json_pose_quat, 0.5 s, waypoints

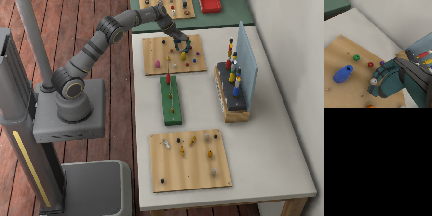R 540 317 14, 1 0 -100, 90 -43 1, 22, tips 13 21 104, 20 56 105, 5 55 105. Base. Camera 360 -1191 1286, 3 67 -74, 100 -8 -3
{"arm": {"position": [0.540, 0.317, 0.014], "rotation": [0.002, 0.845, 0.535, 0.002], "gripper": 0.022, "thumb": [0.013, 0.021, 0.104], "index": [0.020, 0.056, 0.105], "middle": [0.005, 0.055, 0.105]}, "base": [0.000, 0.000, 0.000]}

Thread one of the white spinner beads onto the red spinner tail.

{"arm": {"gripper": 0.007, "thumb": [0.013, 0.028, 0.104], "index": [0.020, 0.047, 0.105], "middle": [0.005, 0.045, 0.106]}}
